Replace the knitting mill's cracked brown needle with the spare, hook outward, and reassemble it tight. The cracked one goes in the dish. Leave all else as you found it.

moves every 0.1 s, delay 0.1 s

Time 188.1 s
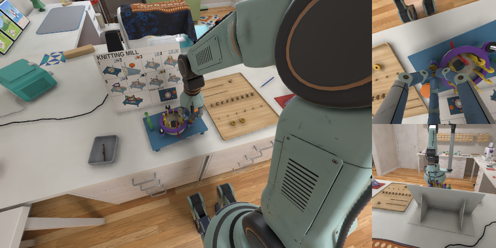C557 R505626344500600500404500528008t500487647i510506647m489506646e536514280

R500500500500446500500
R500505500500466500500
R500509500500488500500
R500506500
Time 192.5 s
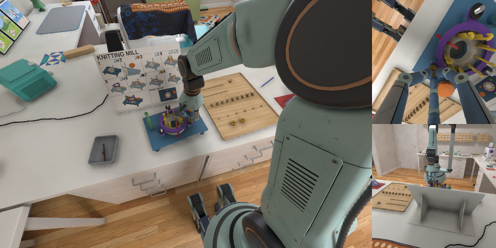C557 R505627344500600500437500578009t500487647i511506647m490506647e536514280

R500500500500443500500
R500500500499443500500
R500500500499443500500
R500501500500447501500
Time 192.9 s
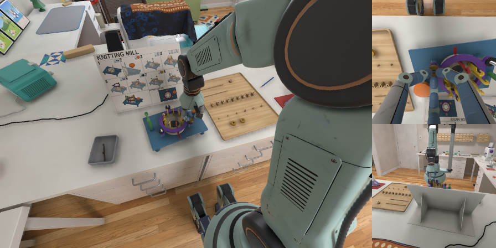C557 R505627344500600500400500493009t500487647i511506647m490506647e536514280

R500505500500467501500
R500508500500493500500
R500506500500523499500
R500505500500546499500t500501500i499500500
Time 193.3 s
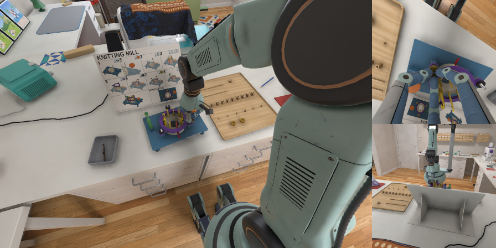C557 R505628344500600500400500498009t500488647i512506647m490506647e536515281

R500505500500556500500
R500505500500558500500i498500500m499500500
R500505500500560500500
R500505500500560500500
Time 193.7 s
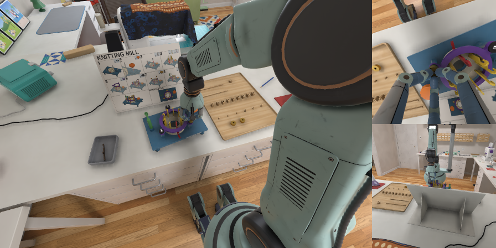C557 R505628344500600500426500567007t500489646i511504646m490507646e536515281

R500504500499559500500t500499500i498502500m498499500
R500504500499559500500
R500504500500559499500i498504500
R500503500500556499500t500498501i498505501
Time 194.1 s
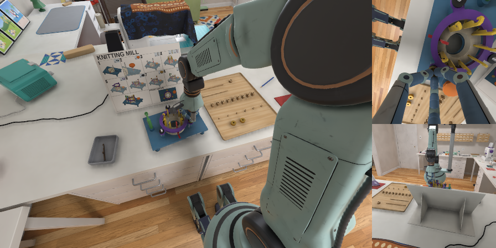C557 R505628344500600500503500600005t500490646i510503646m491506646e536515281

R500499500500536500500i499506501
R500495500t500497501m497499501
R500495500i501502501m499500501
R500497500t500500501i501499500m501500500
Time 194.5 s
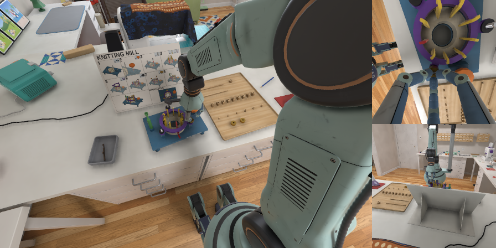C557 R505627344500600500533500594009t500487647i509508647m488505647e536514280

Rt500501500i501498500
Ri501498500
R500499500t500495499i506502500m496503500
R500494500t500486500i513506500m488507500
R500490500m489507500
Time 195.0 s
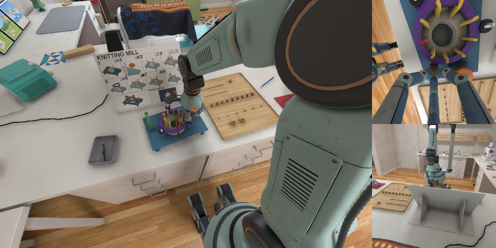C557 R505626344500600500533500594013t500485646i513507647m487507646e537514279

R500493500
R500499500i503502500
R500506500
R500512500
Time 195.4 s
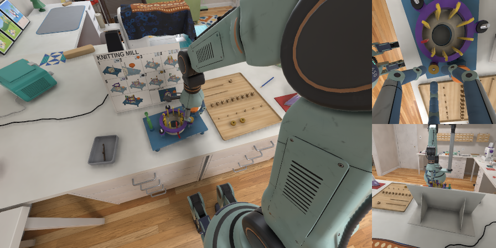C557 R505624344500600500533500594035t500474647i522512647m478513646e537514279

R500513500
R500512500
R500509500
R500507500
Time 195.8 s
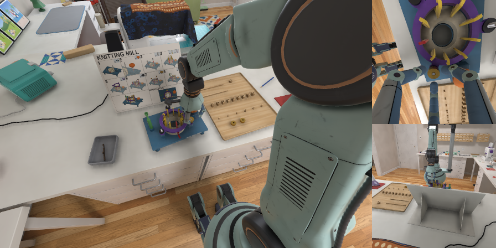C557 R505629344500600500533500594035t500474647i522513647m478513646e536515281

hold
hold
hold
Rt500506500i496498500m504498500
hold
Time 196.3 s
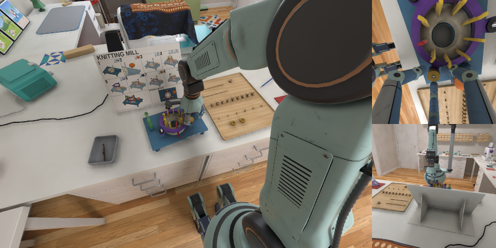C557 R505631344500600500533500594035t500474647i522513647m478513646e535515282

Rt500506500i496498500m504498500
Rt500506500i496498500m504498500
Rt500500499i496498500m504498500
Ri496497500m499500500
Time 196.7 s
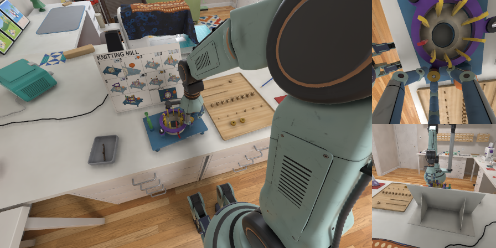C557 R505631344500600500533500594025t500479647i517510647m482511647e535515282

Rt500502499i499500500m501499500
Rt500510497i493496496m509495496
Rt500515495i487493493m515491493
Rt500514494i486492492m516491492
hold
Rt500514493i485491491m517490490
Rt500514494i486492492m516491491
Rt500515493i484491491m518490490
R500500501t500517492i482490489m519489489
R500500501500510500500i481489489m520488488
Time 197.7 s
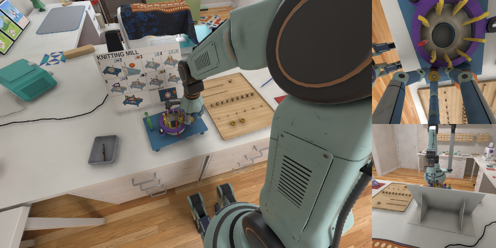C557 R505631344500600500533500594021t500481647i515509646m483510646e535515282

R500500501500527500500
R500500501500538500500
R500500500500538500500t500515493i483494491m516488490
R500500500500528500500t500512495i485498494m511487493
